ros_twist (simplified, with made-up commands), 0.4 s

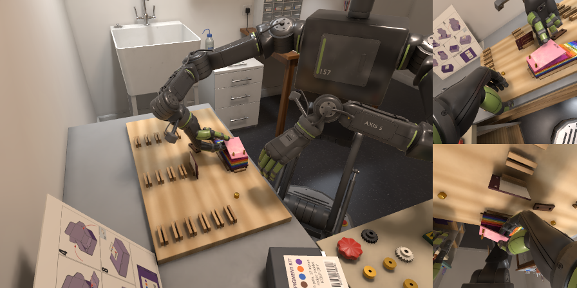R 394 -263 96, -54 82 -19, -10 -28 -95, 13, tips 15 33 125, 24 61 125, 6 60 125, -10 42 59, -22 40 54. L 430 -89 88, -9 -11 -99, -80 61 0, 35, tips 15 -22 125, 21 -71 125, 4 -72 126, -12 -73 122, -27 -75 109. Base. Camera 1046 66 618, -71 -39 -59, -48 88 0

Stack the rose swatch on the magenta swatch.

right_twist: {linear: {x: -0.002, y: -0.004, z: -0.001}, angular: {x: -0.01, y: 0.00, z: 0.00}}
right_gripper: {position: 0.014}
right_thumb: {thumb_x: 0.000, thumb_y: 0.000, thumb_z: 0.000}
right_index: {index_x: 0.000, index_y: 0.000, index_z: 0.000}
right_middle: {middle_x: 0.000, middle_y: 0.000, middle_z: 0.000}
right_ring: {ring_x: 0.000, ring_y: -0.001, ring_z: 0.007}
right_little: {little_x: 0.000, little_y: 0.001, little_z: 0.006}
left_twist: {linear: {x: 0.000, y: 0.000, z: 0.000}, angular: {x: 0.00, y: 0.00, z: 0.00}}
left_gripper: {position: 0.035}
left_thumb: {thumb_x: 0.000, thumb_y: 0.000, thumb_z: 0.000}
left_index: {index_x: 0.000, index_y: 0.000, index_z: 0.000}
left_middle: {middle_x: 0.000, middle_y: 0.000, middle_z: 0.000}
left_ring: {ring_x: 0.000, ring_y: 0.000, ring_z: 0.000}
left_little: {little_x: 0.000, little_y: 0.000, little_z: 0.000}
cmd_vel: {linear: {x: 0.000, y: 0.000}, angular: {z: 0.000}}
